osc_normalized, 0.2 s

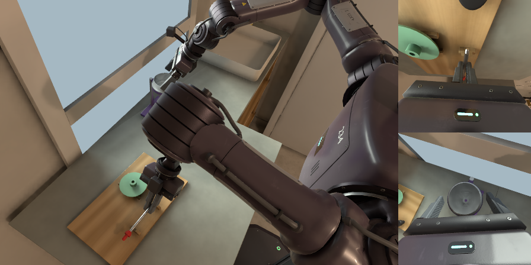R 640 -201 186, 51 23 -83, 40 -92 0, 99. L 456 175 46, 6 56 -82, -99 10 0, 7. Base. Camera 269 406 757, 21 -60 -77, -88 -46 12

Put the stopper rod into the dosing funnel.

[-0.053, -0.022, 0.132, 0.038, -0.101, -0.001, -0.74, 0.056, -0.120, 0.190, -0.129, -0.029, 0.051, 1.00, 0.000, 0.000, 0.000]
